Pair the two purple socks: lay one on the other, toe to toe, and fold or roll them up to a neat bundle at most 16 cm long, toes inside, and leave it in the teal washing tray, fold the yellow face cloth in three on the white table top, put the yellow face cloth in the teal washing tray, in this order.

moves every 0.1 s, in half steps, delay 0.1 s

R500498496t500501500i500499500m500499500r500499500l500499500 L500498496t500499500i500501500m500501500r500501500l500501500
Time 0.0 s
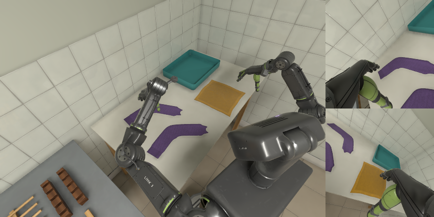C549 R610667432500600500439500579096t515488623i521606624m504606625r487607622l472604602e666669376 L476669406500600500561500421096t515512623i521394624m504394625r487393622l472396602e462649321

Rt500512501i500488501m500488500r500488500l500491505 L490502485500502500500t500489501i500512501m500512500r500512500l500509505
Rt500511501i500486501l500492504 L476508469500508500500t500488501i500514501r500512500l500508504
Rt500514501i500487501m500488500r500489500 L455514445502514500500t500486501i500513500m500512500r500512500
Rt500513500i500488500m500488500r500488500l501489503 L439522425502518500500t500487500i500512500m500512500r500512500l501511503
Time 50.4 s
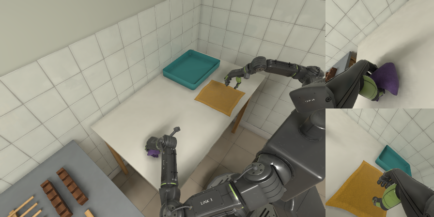C549 R600693460500600500423500564038t515520625i521573625m504573625r488574622l472576609e693662437 L478728370499600501580502440023t516472623i521435625m504432624r488436622l473434610e502680278

L500492498m500501501r500502500l500502500
R500498498 L500476498t500502501
R486498488500498500500e491500505 L500456500
R469498474500494500500e471506513 L500442498r500501500
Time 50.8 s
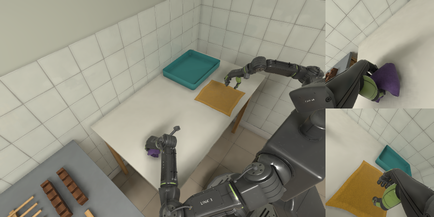C549 R599693459500600500423500564038t515520625i521573625m504573625r488574622l472576609e693662437 L478723370499600501580501440026t515475624i521435625m504433625r488438622l472436610e501678278

R449498460500490500500e452512522 L500432500m500501500r500502500l500501500
R436498449500488500500e439520525 L500428498
R431496446502488500500e424526523 L500426498
R431498446502488500500e422522519 L502424498
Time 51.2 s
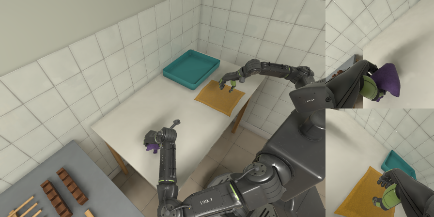C549 R586693450500600500418500557038t515520625i521573625m504573625r488574622l472576609e680665442 L477709370499600501580502440026t515475624i521435625m504434625r488440622l472437610e499674279

R438498449500490500500 L502430500
R451498460500492500500 L502444500
R469498474500494500500 L502462500
R486498488 L502480500
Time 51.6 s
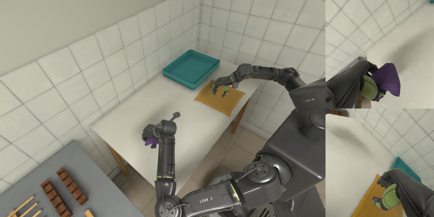C549 R575693441500600500415500552038t515520625i521573625m504573625r488574622l472576609e667668445 L477697370499600501580502440026t515475624i521435625m504434625r488440622l472437610e498670281

hold
hold
Ll500501500
hold
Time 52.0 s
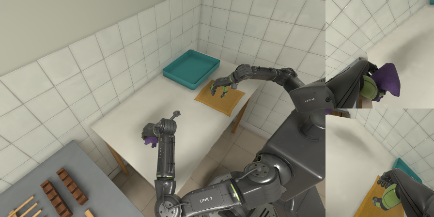C549 R575693441500600500414500552038t515520625i521573625m504573625r488574622l472576609e667668445 L477696371499600501580502440026t515475624i521435625m504434625r488440622l472437610e498670281

hold
R502498500
hold
L502498498
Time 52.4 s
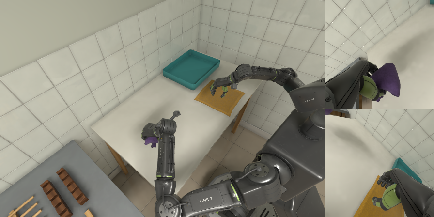C549 R575693441500600500414500552038t515520625i521573625m504573625r488574622l472576609e667668445 L477696371499600501580501440026t515475624i521435625m504434625r488440622l472438610e498670281

hold
hold
R502498500
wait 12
B501500499
B502499497
B504498494
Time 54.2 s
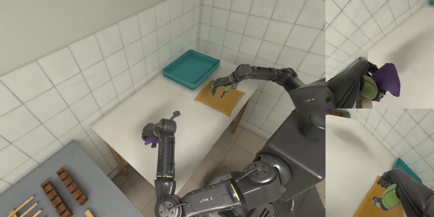C549 R575693441500600500414500552038t515520625i521573625m504573625r488574622l472576609e667668445 L477696370499600501580502440026t515475624i521435625m504434625r488440622l472438610e497670281

B505498492
B507497491
L502498500 B508496489
B508496488
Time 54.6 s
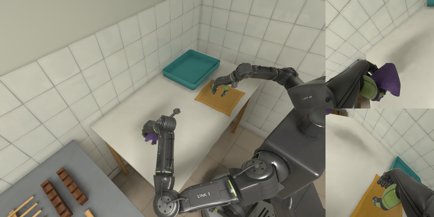C549 R577693444500600500416500554038t515520625i521573625m504573625r488574622l472576609e669668446 L478697376499600501578502438026t515475624i521435625m504434625r488440622l472438610e496670286

B509496487
B509496487
B510496486
B509496487
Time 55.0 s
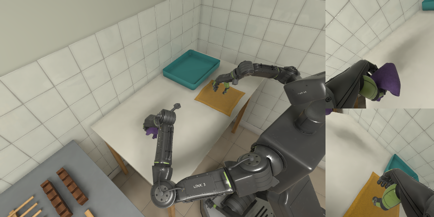C549 R580693451500600500418500557038t515520625i521573625m504573625r488574622l472576609e673668448 L479697386499600501576501435026t515475624i521435625m504434625r488440622l472438610e493670297

B509496487
B508496488
B507497489
B506497491
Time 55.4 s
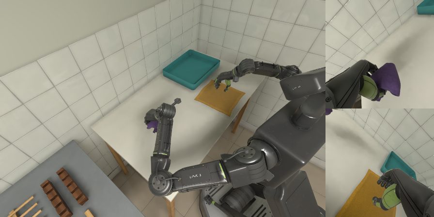C549 R584693456500600500420500560038t515520625i521573625m504573625r488574622l472576609e676668450 L480697395499600501573501432026t515475624i521435625m504434625r488440622l472438610e491670304

B505498493
B504498495
B502499497
hold
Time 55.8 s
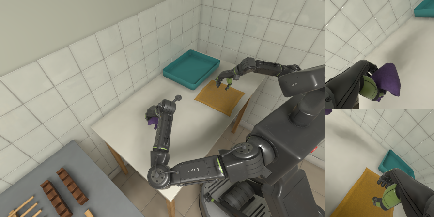C549 R586693459500600500421500562038t515520625i521573625m504573625r488574622l472576609e678668451 L481697400499600501572501430026t515475624i521435625m504434625r488440622l472438610e490670309

B501500498
B503499496
B504498494
B506498493
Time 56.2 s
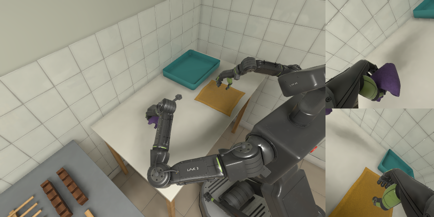C549 R587692460500600501422500563038t515520625i521573625m504573625r488574622l472576609e679668451 L481696402499600501571502430026t515475624i521435625m504434625r488440622l472438610e489670312

B507497491
B508497489
B508496487
B509496486
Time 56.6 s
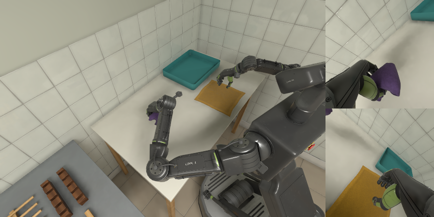C549 R590693464500600500424500565038t515520625i521573625m504573625r488574622l472576609e682668453 L482697410499600501569501428026t515475624i521435625m504434625r488440622l472438610e488670319

B509496487
B510496487
B509496487
B509496487
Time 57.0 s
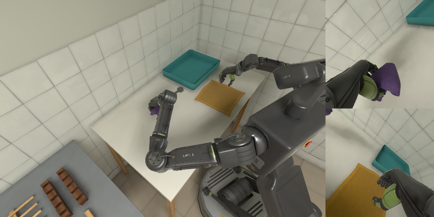C549 R594693469500600500426500568038t515520625i521573625m504573625r488574622l472576609e686668454 L485697419499600501566502425026t515475624i521435625m504434625r488440622l472438610e487670329

B508496488
B507497490
B506497491
B505498493
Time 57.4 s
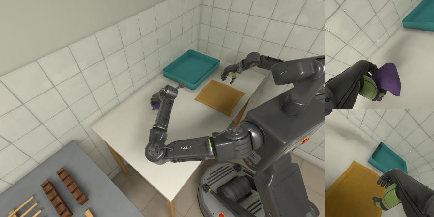C549 R598693473500600500429500570038t515520625i521573625m504573625r488574622l472576609e688668455 L487697427499600501564501423026t515475624i521435625m504434625r488440622l472438610e486670335

R502498498 B503499495
B502499498
hold
B501499498
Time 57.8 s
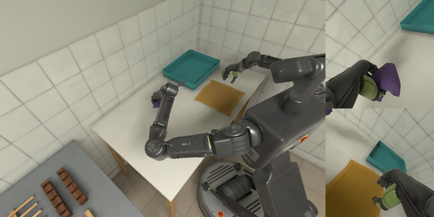C549 R599693475500600500430500571038t515520625i521573625m504573625r488574622l472576609e690668456 L488697430499600501563501422026t515475624i521435625m504434625r488440622l472438610e486670339

B502499496
B505498493
B506498492
B507497490
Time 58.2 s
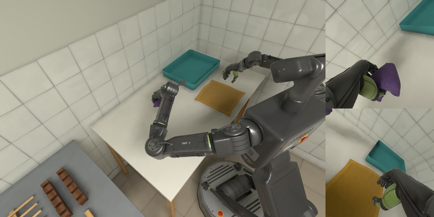C549 R601693476500600500431500572038t515520625i521573625m504573625r488574622l472576609e691668456 L489696433499600501562502421026t515475624i521435625m504434625r488440622l472438610e485670343

B508497489
B509496487
B509496487
B509496487
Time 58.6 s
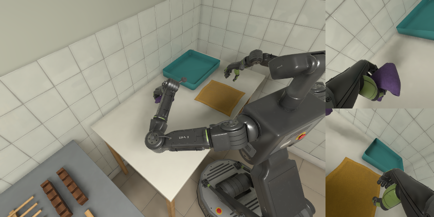C549 R605693480500600500433500574038t515520625i521573625m504573625r488574622l472576609e694668457 L491697440499600501559502419026t515475624i521435625m504434625r488440622l472438610e485670349

B509496487
B509496486
B509496487
B508496488
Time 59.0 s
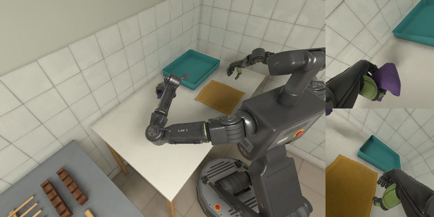C549 R610693485500600500436500577038t515520625i521573625m504573625r488574622l472576609e698668458 L495697450499600501556501417026t515475624i521435625m504434625r488440622l472438610e485670359

B507497490
B506498492
B505498494
B503498496
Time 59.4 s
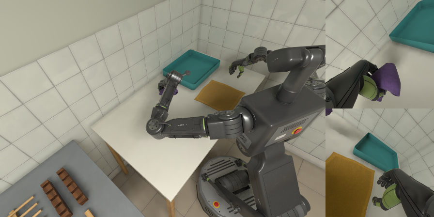C549 R614693489500600500438500579038t515520625i521573625m504573625r488574622l472576609e701668459 L498697457499600501553501415026t515475624i521435625m504434625r488440622l472438610e485670366

hold
B500500499
B501500498
B503499495
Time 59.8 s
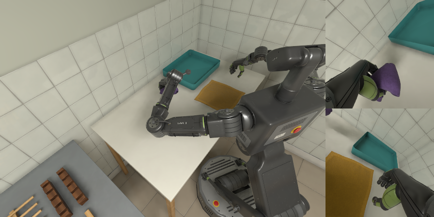C549 R615693489500600500439500579038t515520625i521573625m504573625r488574622l472576609e702668459 L498697459499600501553501415026t515475624i521435625m504434625r488440622l472438610e485670368

B505498493
B506497491
B508497490
B508496489
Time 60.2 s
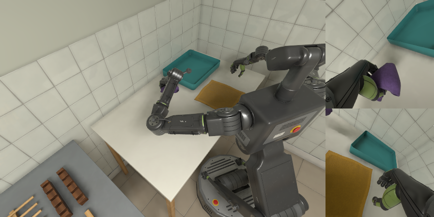C549 R618693492500600500441500581038t515520625i521573625m504573625r488574622l472576609e705668460 L501697464499600501551501414026t515475624i521435625m504434625r488440622l472438610e485670375

B509496488
B509496487
B510496486
B509496486
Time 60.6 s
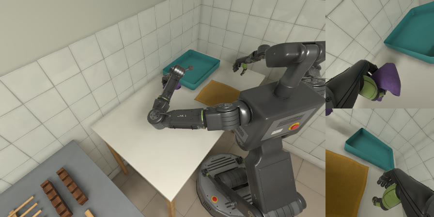C549 R623693496500600500444500583038t515520625i521573625m504573625r488574622l472576609e709668461 L505697472499600501547502412026t515475624i521435625m504434625r488440622l472438610e486670384

B509496487
B508496488
B508496489
B507497490
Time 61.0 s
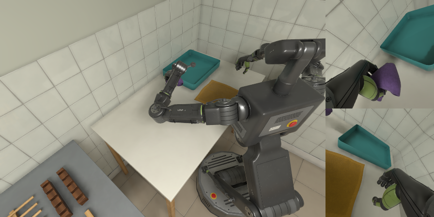C549 R628693499500600500447500585038t515520625i521573625m504573625r488574622l472576609e712668461 L509697479499600501544501410026t515475624i521435625m504434625r488440622l472438610e487670391

B506498492
B504498494
B503499496
hold
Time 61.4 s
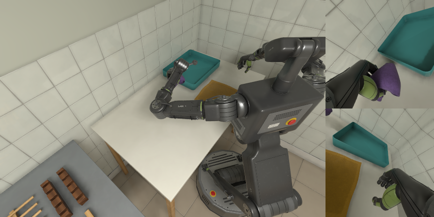C549 R631693502500600500449500586038t515520625i521573625m504573625r488574622l472576609e714668461 L512697485499600501542501409026t515475624i521435625m504434625r488440622l472438610e488670397

B501500498
B501499497
B503498495
B505498494
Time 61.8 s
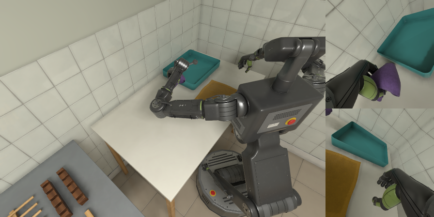C549 R632693502500600500449500586038t515520625i521573625m504573625r488574622l472576609e715668461 L513697486499600501541502409026t515475624i521435625m504434625r488440622l472438610e488670398

B506497491
B507497489
B508496488
B509496488
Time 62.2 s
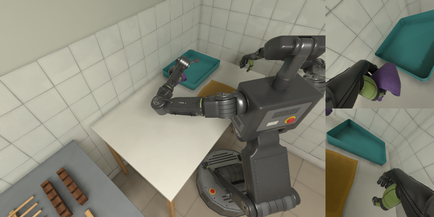C549 R636693504500600500452500588038t515520625i521573625m504573625r488574622l472576609e717668461 L516697492499600501539501408026t515475624i521435625m504434625r488440622l472438610e489670404

B510496487
B510496486
B509496486
B509496487
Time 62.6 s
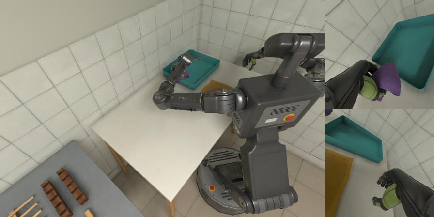C549 R642693508500600500455500589038t515520625i521573625m504573625r488574622l472576609e721668462 L521697500499600501536501407026t515475624i521435625m504434625r488440622l472438610e491670413

Li500501500 B508496488
B508496489
B507497491
B505498493
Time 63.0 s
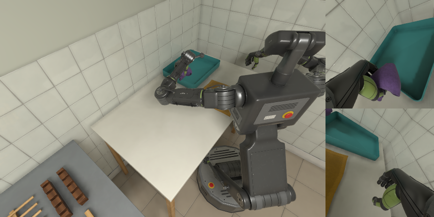C549 R647693511500600500458500591038t515520625i521573625m504573625r488574622l472576609e725668462 L527697507499600501532501405026t515475624i521435625m504434625r488440622l472438610e493670422

B504499494
hold
B501499498
B501499497
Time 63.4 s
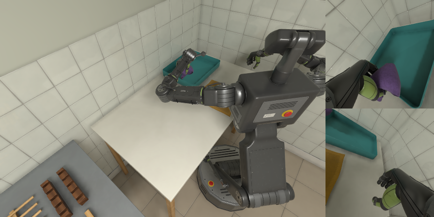C549 R650693512500600500460500592038t515520625i521573625m504573625r488574622l472576609e727668462 L529697511499600501530501405026t515475624i521435625m504434625r488440622l472438610e494670426

B504498494
B507497491
B508497490
B507497490
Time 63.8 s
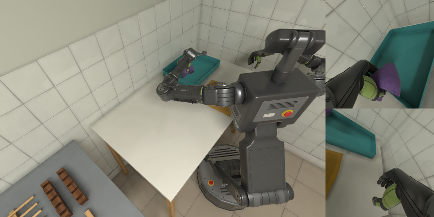C549 R653693513501600500462500592038t515520625i521573625m504573625r488574622l472576609e730668462 L532697514499600501528502404026t515475624i521435625m504434625r488440622l472438610e496670432

B505498493
hold
hold
hold
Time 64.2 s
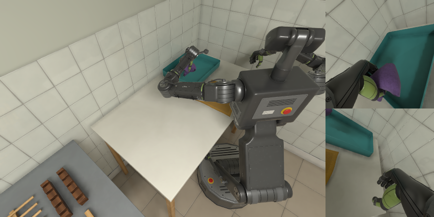C549 R656693515500600500463500593038t515520625i521573625m504573625r488574622l472576609e731668461 L535697518499600501527501404026t515475624i521435625m504434625r488440622l472438610e497670434

hold
hold
hold
hold
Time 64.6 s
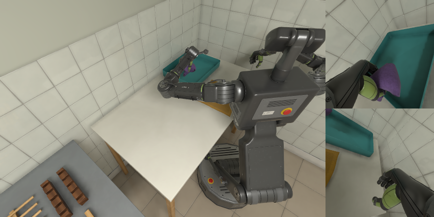C549 R655693515500600500463500593038t515520625i521573625m504573625r488574622l472576609e731668461 L535697517499600501527501404026t515475624i521435625m504434625r488440622l472438610e497670434

hold
hold
hold
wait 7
L490500515500490500500
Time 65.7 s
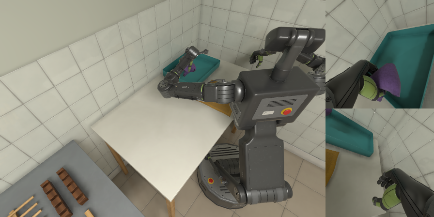C549 R655693515500600500463500593038t515520625i521573625m504573625r488574622l472576609e731668461 L535697517499600501527502404026t515475624i521435625m504434625r488440622l472438610e497670434

L478500533500480500500
L469500548500472500500
L464500555500468500500
L462502557500466500500
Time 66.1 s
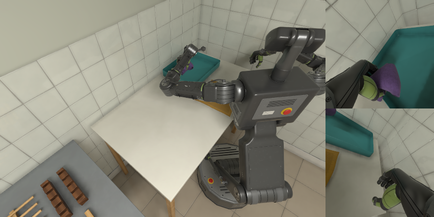C549 R655693515500600500463500593038t515520625i521573625m504573625r488574622l472576609e731668461 L529697527500600501545501410026t515475624i521435625m504434625r488440622l472438610e502671441

L462500555500466502500
L462502555500464502500t500499500
L462506555502466502500
L464518555502468502500
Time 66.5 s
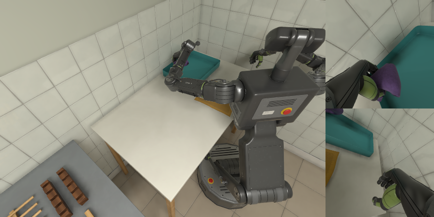C549 R655693515500600500463500593038t515520625i521573625m504573625r488574622l472576609e731668461 L521698538499600500564500423025t515475624i521435625m504434625r488440622l472438610e507671449

L469534548502470500500
L486556532500480500500t500499500
L504570516i500501500m500501500
L522572514r500501500e521522508
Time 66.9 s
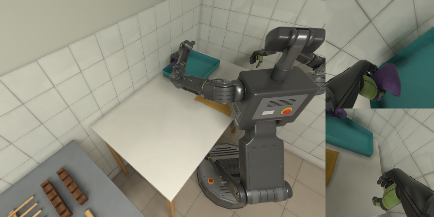C549 R655693515500600500463500593038t515520625i521573625m504573625r488574622l472576609e731668461 L517710547500600499576500435025t515475624i521435625m504434625r488440622l472438610e516674457

L533562520
L535550522t500499500i500501500l500501500
L535540520
L528530519t500498500
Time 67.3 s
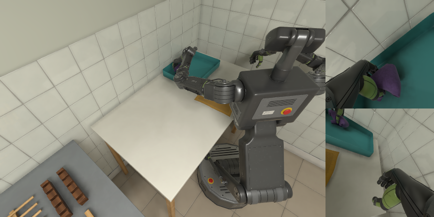C549 R656693515500600500463500593038t515520625i521573625m504573625r488574622l472576609e731668461 L524722552499600500576500435024t515475625i521436625m504435625r488441622l472439610e523678461

L524522513i500501500r500501500
L513512507m500501500
Li500502500l500501500
L500498498502500500500
